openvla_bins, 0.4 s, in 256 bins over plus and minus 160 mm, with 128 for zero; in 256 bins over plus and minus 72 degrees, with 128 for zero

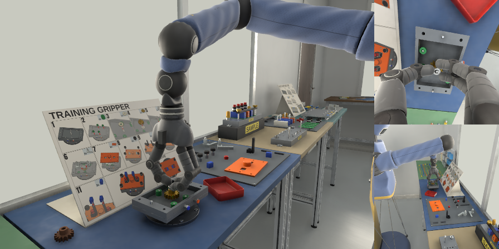R -37 159 658, 0 99 17, 86 9 -51, 5, tips 0 -16 159, 15 7 160, -15 16 161. Base. Camera 342, -1 -98 -19

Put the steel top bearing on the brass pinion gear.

128 128 128 128 128 128 25 128 122 129 128 135 128 128 135 129 128 128 128
